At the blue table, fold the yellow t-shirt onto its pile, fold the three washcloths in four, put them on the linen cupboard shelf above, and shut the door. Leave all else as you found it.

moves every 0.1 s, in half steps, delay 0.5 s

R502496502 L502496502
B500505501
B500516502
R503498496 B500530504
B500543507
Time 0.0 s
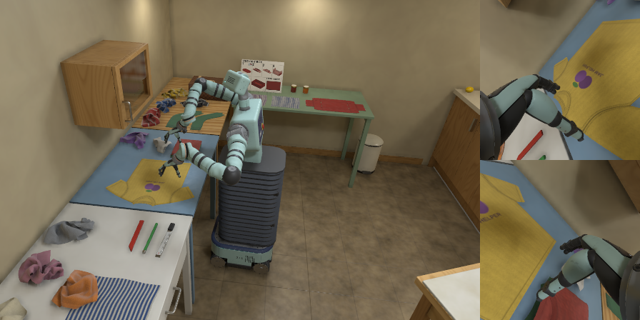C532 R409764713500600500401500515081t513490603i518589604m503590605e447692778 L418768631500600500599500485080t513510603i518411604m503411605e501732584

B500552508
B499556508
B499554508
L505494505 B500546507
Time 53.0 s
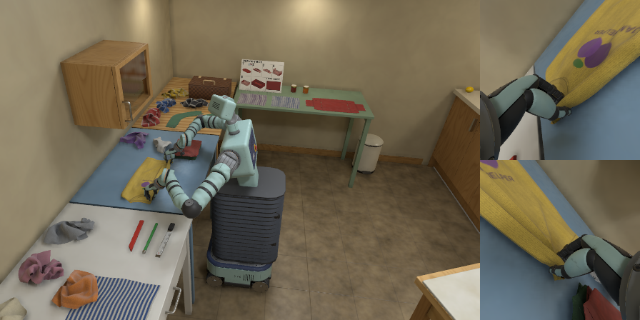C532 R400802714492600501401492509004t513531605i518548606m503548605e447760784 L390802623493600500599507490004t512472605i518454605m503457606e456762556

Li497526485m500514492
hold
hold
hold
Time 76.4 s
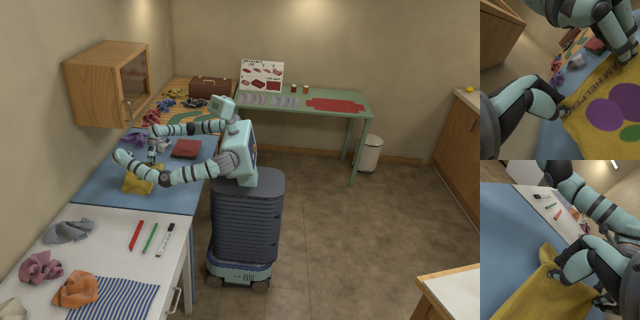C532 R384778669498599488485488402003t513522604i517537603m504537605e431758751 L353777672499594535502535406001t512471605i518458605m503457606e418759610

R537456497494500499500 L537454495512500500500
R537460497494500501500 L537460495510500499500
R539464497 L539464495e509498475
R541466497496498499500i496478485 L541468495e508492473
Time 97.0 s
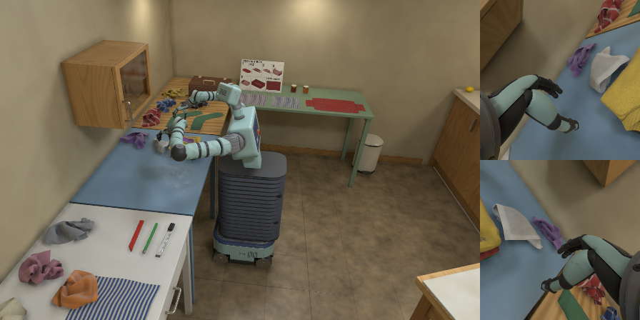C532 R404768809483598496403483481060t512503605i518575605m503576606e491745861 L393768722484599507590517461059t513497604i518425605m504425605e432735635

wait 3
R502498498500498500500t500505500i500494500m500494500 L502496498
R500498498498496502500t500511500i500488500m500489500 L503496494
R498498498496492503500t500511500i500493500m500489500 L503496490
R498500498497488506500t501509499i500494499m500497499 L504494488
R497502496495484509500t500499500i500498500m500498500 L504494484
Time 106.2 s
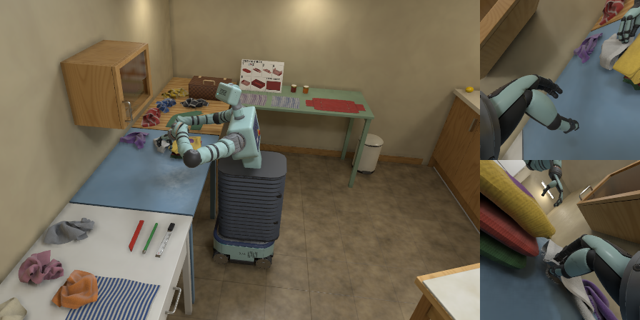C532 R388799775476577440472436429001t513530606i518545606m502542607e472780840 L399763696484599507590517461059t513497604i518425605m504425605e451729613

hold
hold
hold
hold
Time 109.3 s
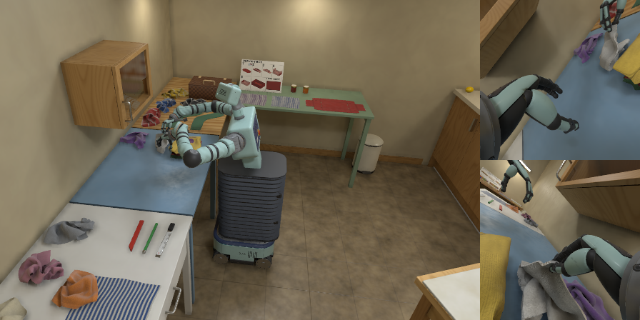C532 R384777768481581445439447442000t514533605i518544606m503540606e467759847 L399763696484599507590517461059t513497604i518425605m504425605e451729613

R496470487492518481500
R495472489490518483500
R498472488490518483500
R498472488488520482500
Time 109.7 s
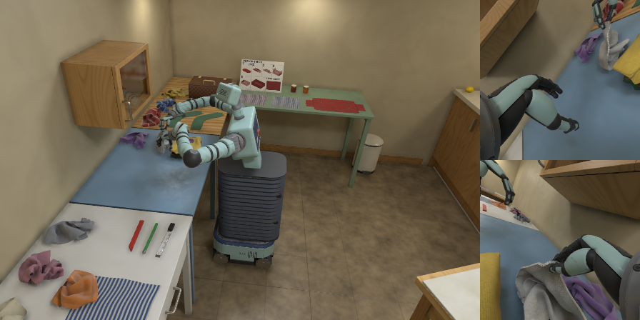C532 R382771766488582444424456452000t514533605i518544606m503540606e464747847 L399763696484599507590517461059t513497604i518425605m504425605e451729613

R498472488488520484500
R500474488488520484500
R500474486488520482500
R500476488490518485500
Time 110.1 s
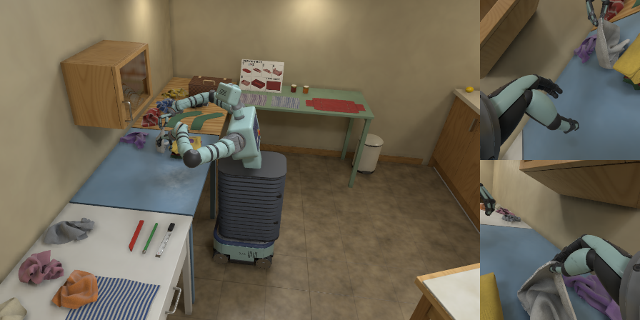C532 R381766763492580440413466465000t514533605i518543606m503540606e461738845 L399763696484599507590517461059t513497604i518425605m504425605e451729613

R500480488490516487500
R499484490491514489500
R501486492493510491500
R503490496495506493500
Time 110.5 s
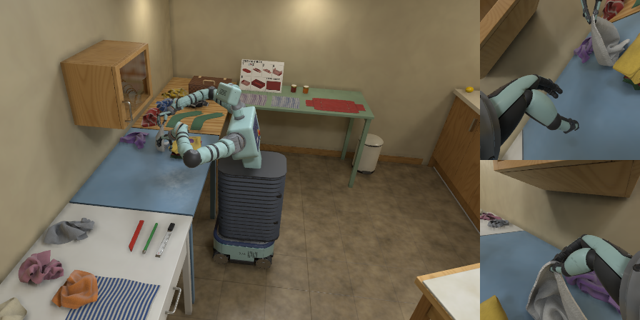C532 R380760760493575434405475482000t513534605i518543606m503540606e460731844 L399763696484599507590517461059t513497604i518425605m504425605e451729613

R502492498499504496500e495492493
R502494498e497494496
Re498498498
hold
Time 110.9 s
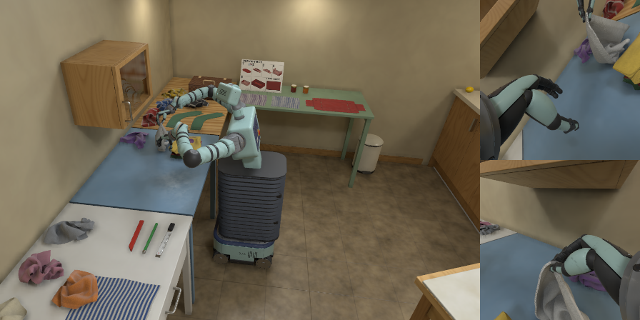C532 R379756758492571430401484495000t513534605i518543606m503540606e459727842 L399763696484599507590517461059t513497604i518425605m504425605e451729613

hold
hold
B500501500
B500507500
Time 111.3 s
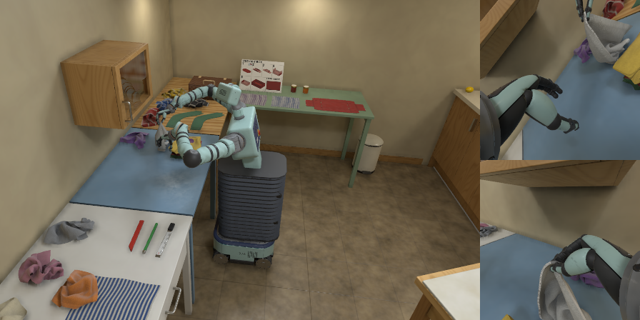C532 R379756757493570429401487497000t513534605i518543606m503540606e459725841 L399763696484599507590517461059t513497604i518425605m504425605e451729613

B500519500
R503496492500500500500 B500532500
B500543500
R502496486 B500552501
B500558501
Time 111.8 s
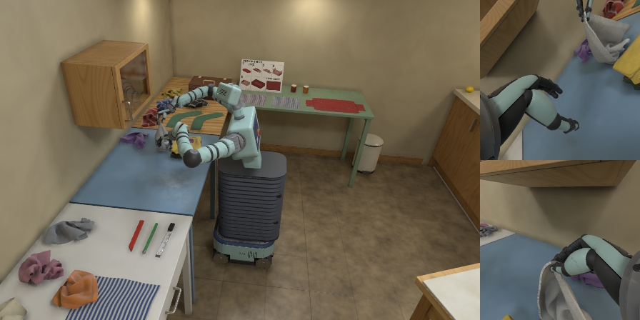C532 R379756757493570429401487497000t513534605i518543606m503540606e459725841 L399763696484599507590517461059t513497604i518425605m504425605e452729612

B500561500
B500561500
B500557500
B500551500
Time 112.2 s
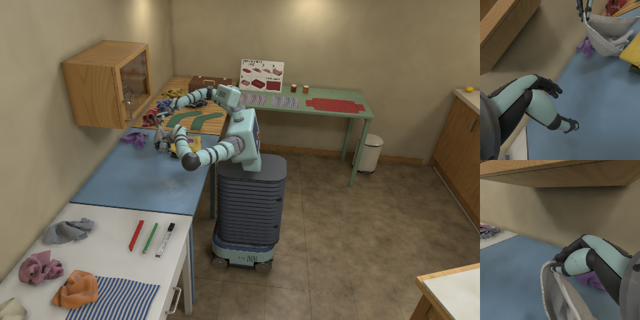C532 R378756745493570429401486497000t513534605i518543606m503540606e457725828 L398763683484599506590517461059t513497604i518425605m504425605e451728599

B500543500
B500532501
B500519501
hold
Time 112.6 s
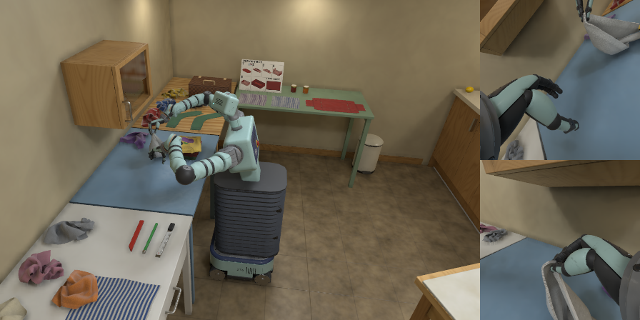C532 R375756718493570429401487497000t513534605i518543606m503540606e455725802 L395763656484599507590517461059t513497604i518425605m504425605e448728573

hold
hold
hold
hold
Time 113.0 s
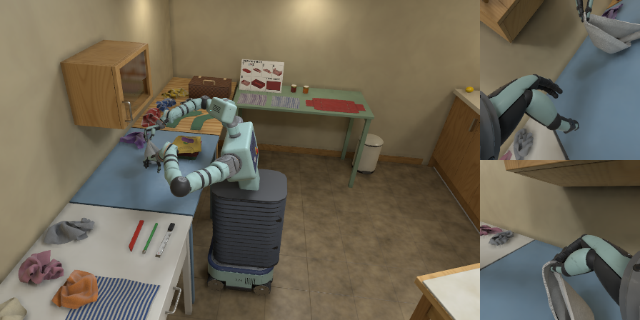C532 R373756698493571430401487497000t513534605i518543606m503540606e453725783 L393763636484598507590517461059t513497604i518425605m504425605e445729554

hold
hold
hold
hold
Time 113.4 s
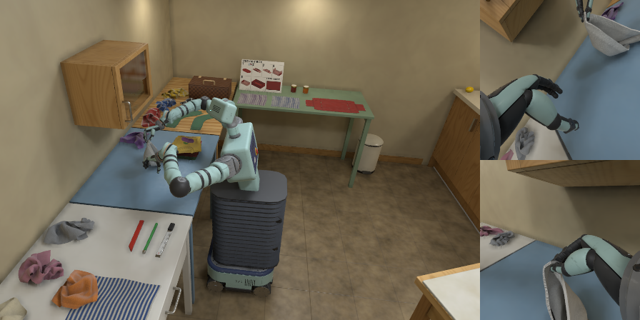C532 R373756698493570429401487497000t513534605i518543606m503540606e453725781 L393763636484599506590517461059t513497604i518425605m504425605e445729553

hold
hold
hold
hold
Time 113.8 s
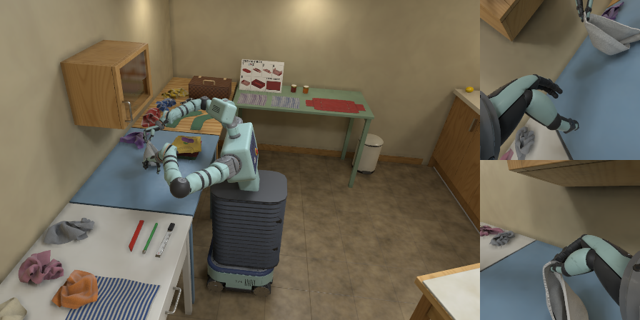C532 R373756697493570429401487497000t513534605i518543606m503540606e452725781 L393763635484599507591517461059t513497604i518425605m504425605e446729552

R508494497 L502496500502500500500
R515488496498502500500 L500496498504500499500
R523480491498504498500 L499494494506502497500
R530472486499506496500 L499492492511502495500
R536466485497506496500 L499490492513502494500
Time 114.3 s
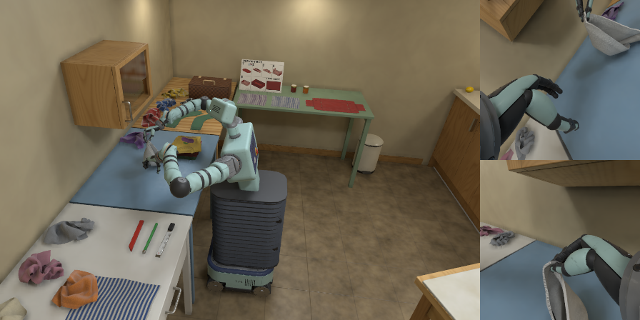C532 R373756697493570429401487497000t513534605i518543606m503540606e452725781 L393763635484599507591517461059t513497604i518425605m504425605e446729553

R538462485495506495500 L497490492513504494500
R538462487497506496500 L495490491515504496500
R536460491499506496500 L495492491515502494500
R536458491499504494500 L497492490513502494500
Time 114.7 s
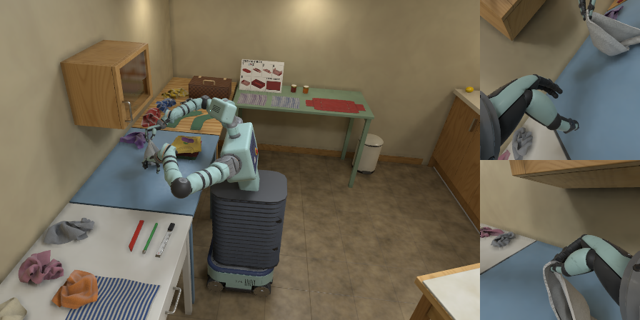C532 R376753696492570429401488499000t513534605i518543606m503540606e453724782 L392763635486598511590517461059t513497604i518425605m504425605e447728552

R533456492499502494500 L497490490515502494500
R533456492499502496500 L497490492515504494500
R533456492499502496500 L497492492515504496500
R531454494499502494500 L495492491515502496500
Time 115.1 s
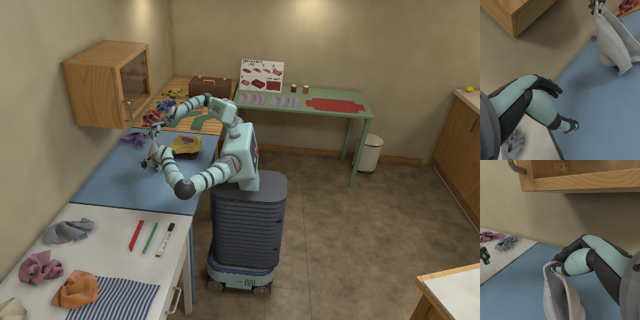C532 R384745693491568427401491504000t513534605i518543606m503540606e456720783 L391761633491597521590517461059t513497604i518425605m504425605e451728549

R529452494499504494500 L495490491513502494500
R527454495499502496500 L497490492513502494500
R523458497499502496500 L499492492513502496500
R516468498 L499494496508502497500
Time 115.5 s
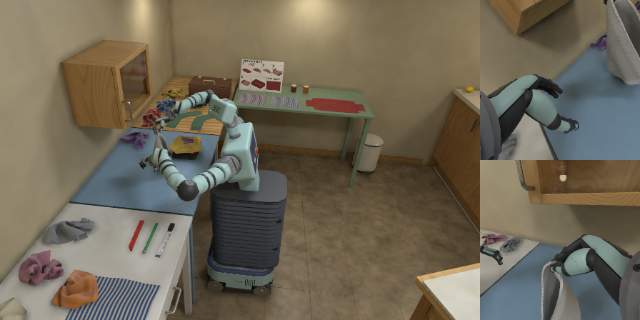C532 R391736691491568427400495507000t513534605i518543606m503540606e459714783 L390760631496595532590517460059t513497604i518425605m504425605e455728547

R510480499 L500496498504502499500
R506490501
L502496500
hold
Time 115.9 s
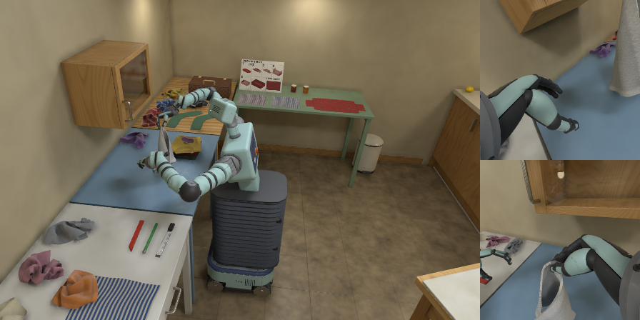C532 R397727689493567426400499509000t513534605i518543606m503540606e462709783 L389758630501591542590517461059t513497604i518425605m504425605e457728545

hold
R502496500
hold
hold
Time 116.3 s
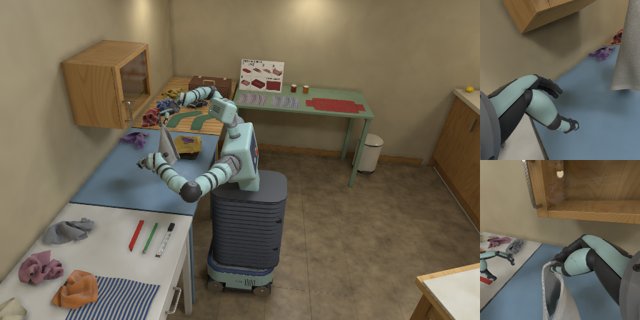C532 R398723689493567426400500510000t513534605i518543606m503540606e463707783 L389758629503589545590517460059t513497604i518425605m504425605e458728545

hold
hold
hold
hold
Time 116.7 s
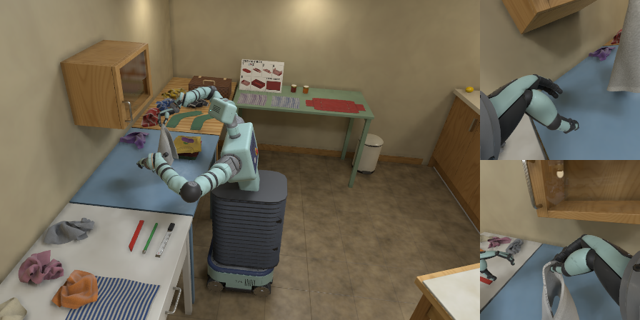C532 R398723689493567426400500510000t513534605i518543606m503540606e463707782 L389758629502589545590517460059t513497604i518425605m504425605e458728545

hold
hold
hold
hold
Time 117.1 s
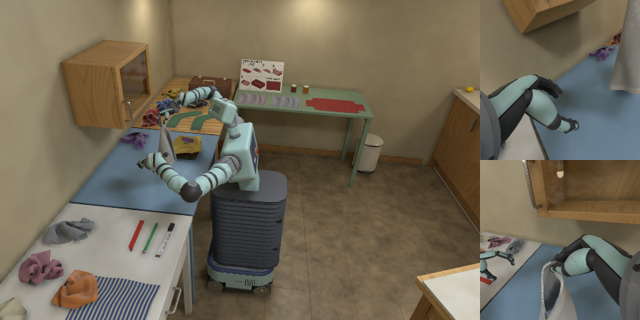C532 R398723689493567426400500510000t513534605i518543606m503540606e463707782 L389758629502589545590517460059t513497604i518425605m504425605e458728545

hold
hold
hold
hold
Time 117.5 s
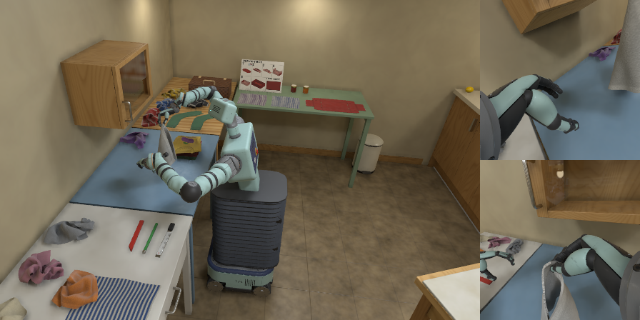C532 R398723689493567426400500510000t513534605i518543606m503540606e463707782 L389758629502589545590517460059t513497604i518425605m504425605e458728545

hold
hold
hold
hold
